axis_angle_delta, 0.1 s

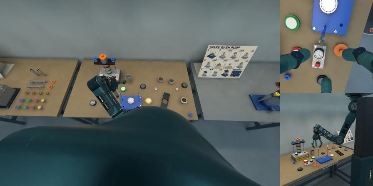R 365 293 218, 3 1 -100, -99 11 -3, 58, tips 0 -38 152, 32 19 152, -32 19 152. Base. Camera 90 18 885, 43 13 -89, 29 -96 0

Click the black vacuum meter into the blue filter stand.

position: 0.3 3.9 -3.7; rotation: 0.12 -0.07 0.99 5.0; gripper: 5.8; thumb: 0.0 0.0 0.0; index: 0.0 0.0 0.0; middle: 0.0 0.0 0.0
